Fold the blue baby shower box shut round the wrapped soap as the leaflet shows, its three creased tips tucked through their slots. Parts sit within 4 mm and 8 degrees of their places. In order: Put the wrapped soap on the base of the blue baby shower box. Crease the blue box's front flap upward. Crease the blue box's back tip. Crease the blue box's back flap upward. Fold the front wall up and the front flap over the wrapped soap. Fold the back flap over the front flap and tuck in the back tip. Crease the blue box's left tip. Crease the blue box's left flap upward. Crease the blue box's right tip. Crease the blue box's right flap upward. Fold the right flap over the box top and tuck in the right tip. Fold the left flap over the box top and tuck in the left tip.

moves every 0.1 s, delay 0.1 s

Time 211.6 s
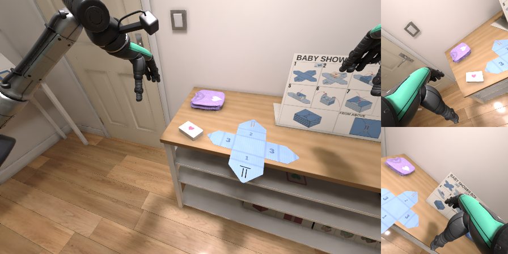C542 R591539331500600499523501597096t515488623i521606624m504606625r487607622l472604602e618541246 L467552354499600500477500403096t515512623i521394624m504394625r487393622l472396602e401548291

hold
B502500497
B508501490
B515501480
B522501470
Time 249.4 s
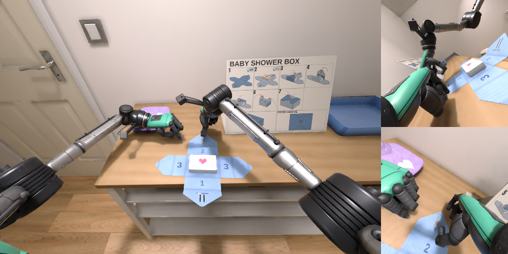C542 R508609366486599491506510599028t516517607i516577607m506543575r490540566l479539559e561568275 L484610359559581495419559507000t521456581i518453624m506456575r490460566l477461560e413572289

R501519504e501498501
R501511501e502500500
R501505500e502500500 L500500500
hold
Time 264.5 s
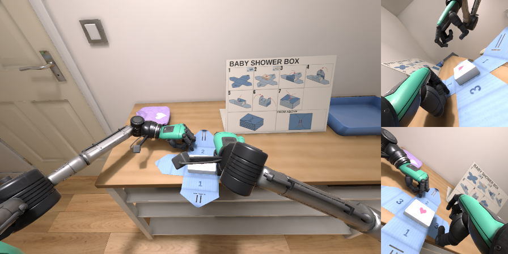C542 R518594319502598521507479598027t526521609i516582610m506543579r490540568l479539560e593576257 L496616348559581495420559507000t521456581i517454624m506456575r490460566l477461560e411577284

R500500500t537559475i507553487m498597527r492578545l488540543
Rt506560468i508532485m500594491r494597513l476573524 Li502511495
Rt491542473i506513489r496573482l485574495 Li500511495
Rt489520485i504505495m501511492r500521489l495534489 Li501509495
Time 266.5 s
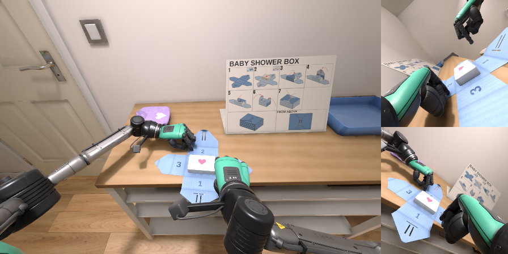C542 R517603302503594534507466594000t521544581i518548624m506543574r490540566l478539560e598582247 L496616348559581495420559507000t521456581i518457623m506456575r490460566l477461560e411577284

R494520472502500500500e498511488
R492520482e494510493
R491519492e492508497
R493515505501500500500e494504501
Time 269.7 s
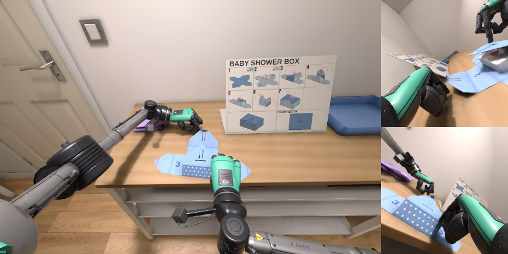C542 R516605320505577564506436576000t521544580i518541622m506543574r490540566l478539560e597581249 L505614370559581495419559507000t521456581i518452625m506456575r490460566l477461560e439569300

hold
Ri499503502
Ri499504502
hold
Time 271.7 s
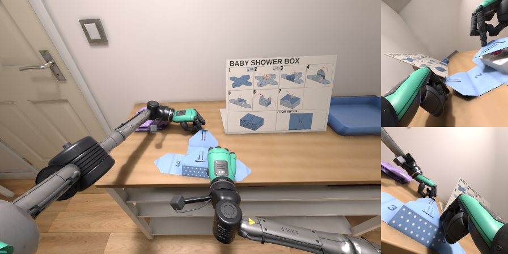C542 R515605326505577564506436576000t521544580i517547624m506543574r490540566l478539560e594580252 L506614370559581495419559506000t521456581i518452625m506456575r490460566l477461560e438569300

R499502495
hold
hold
hold
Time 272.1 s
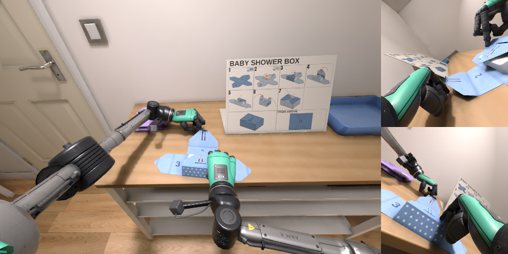C542 R514606324505576564506436576000t521544580i517548625m506543574r490540566l478539560e594581251 L506614370559581495419559506000t521456581i518452625m506456575r490460566l477461560e438569300

R500499498
R500499496
R499500494
R499500494
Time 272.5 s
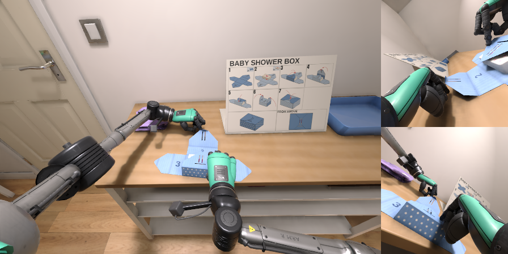C542 R514606323505577564506436576000t521544580i517548625m506543574r490540566l478539560e594581251 L506614370559581495419559506000t521456581i518452625m506456575r490460566l477461560e438569300

R499499495
R500498496
R500497498
R500496500
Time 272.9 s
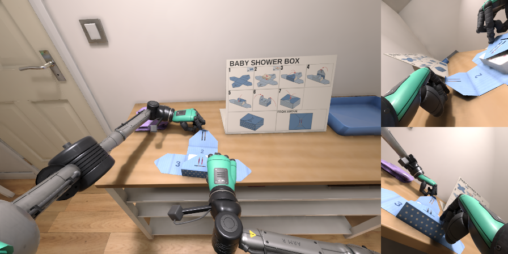C542 R514605321505577564506436576000t521544580i517548625m506543574r490540566l478539560e594582250 L506614370559581495419559507000t521456581i518452625m506456575r490460566l477461560e438569300

Ri500498499
hold
Ri500499500
Ri500501500
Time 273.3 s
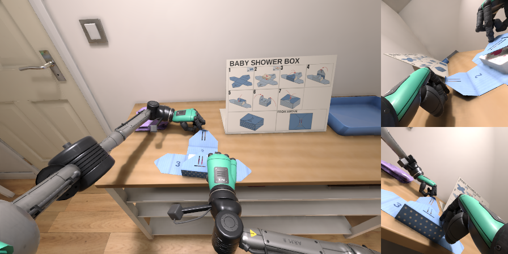C542 R514605321505577564506436576000t521544580i517547624m506543574r490540566l478539560e594582251 L506614370559581495419559507000t521456581i518452625m506456575r490460566l477461560e438569300

Ri501500500
R500500501i500499500e500497503
R500499502i499502501
R501499503i500499500
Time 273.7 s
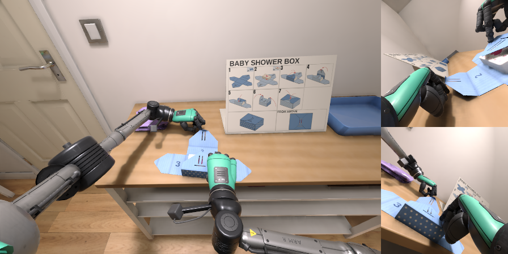C542 R514605322505576564506435576000t521544580i517548624m506543574r490540566l478539560e594581251 L506614370559581495419559506000t521456581i518452625m506456575r490460566l477461560e438569300

R501500503
Ri500498499
R500499501
hold
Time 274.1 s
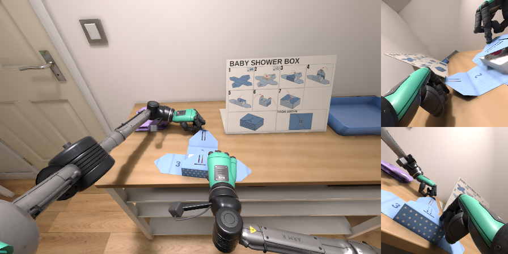C542 R514605323505577564506436576000t521544580i517547624m506543574r490540566l478539560e594581251 L506614370559581495419559506000t521456581i518452625m506456575r490460566l477461560e438569300

hold
Ri500501500
Ri500502500 L500500499
L499500495
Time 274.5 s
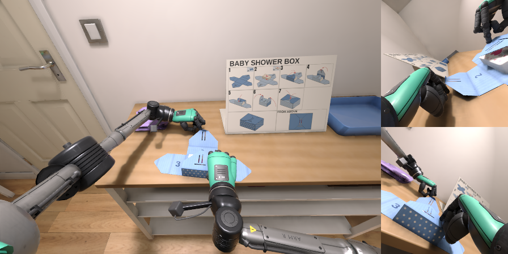C542 R514604323505577564506436576000t521544580i517547624m506543574r490540566l478539560e594581252 L506614370559581495419559507000t521456581i518452625m506456575r490460566l477461560e438569300

R501500499i500498499 L498500490
R503500499i500496499 L498499484i500501500
R504500499i501495499 L497497479
R504500499i501495498 L497491479i499500500
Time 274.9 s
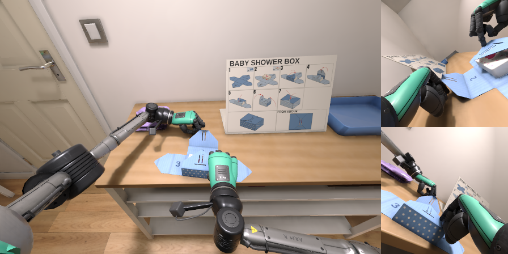C542 R515604322505577564506436576000t521544580i518545623m506543574r490540566l478539560e595580251 L506614363558581495419559507000t521456581i518453624m506456575r490460566l477461560e429574295

L498486481e473500490
Ri500497498 L498484482
Ri500498499 L497484482
Ri500498499 L497485480
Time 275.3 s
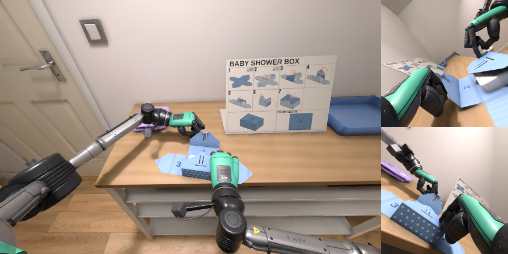C542 R516605322505577564506436576000t521544580i518541621m506543574r490540566l478539560e596580251 L505608356558581495419559506000t521456581i517452625m506456575r490460566l477461560e418574291

Ri500498499 L497486479
Ri500497499 L497489478
L496492477
Ri500498499 L496495476
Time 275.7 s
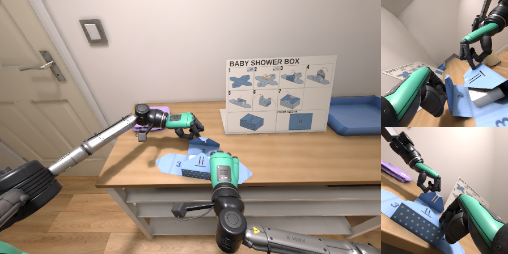C542 R516605322505577564506436576000t521544580i519539621m506543574r490540566l478539560e596580251 L503603346559581496419559506000t521456581i517452625m506456575r490460566l477461560e409573286

L497498476
L498500481
L498501486
hold
